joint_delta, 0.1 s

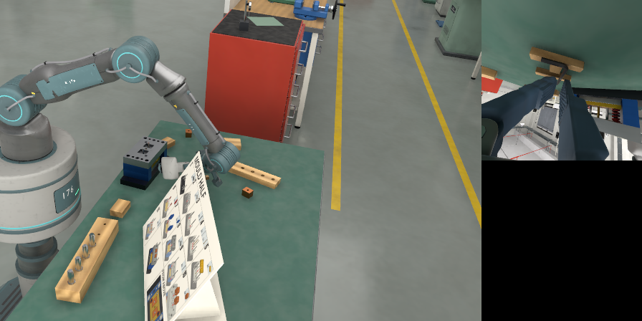R joints -5 57 83 35 81 -150, 521 183 36, -57 53 -63, -70 -72 3, 11. Torso joints 195. Base. Camera 906 -1093 924, -14 83 -53, 97 23 11

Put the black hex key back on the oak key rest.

R476446554458417533540 B500500500
